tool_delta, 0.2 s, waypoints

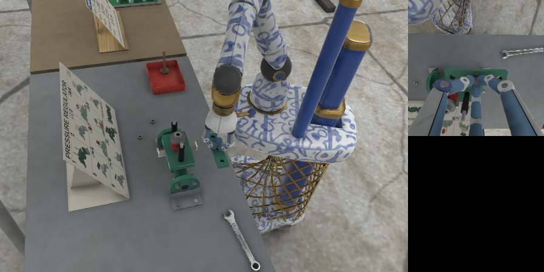R 99 850 703, 0 100 -1, -23 -1 -97, 6, tips 0 -12 146, 9 6 146, -9 5 146. Base. Camera 1063, 5 76 65, 100 -7 0

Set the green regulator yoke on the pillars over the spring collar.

R462495464500499500494t500512493i483490489m515491490 B500500500
